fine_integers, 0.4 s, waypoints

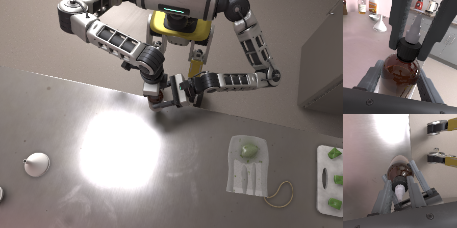R 422 1 191, 1 0 -100, -99 -11 -1, 27. L 424 -1 133, 36 -88 -29, -92 -38 1, 60. Camera 757 134 1015, -31 -7 -95, -22 98 0
42244,128,19081,-23392,20965,-120,2687,42366,-83,13333,17460,-11635,12898,5973

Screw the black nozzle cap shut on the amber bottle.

42215,208,19092,-23436,20842,-2,3987,42301,-196,13381,17460,-11704,12944,4594
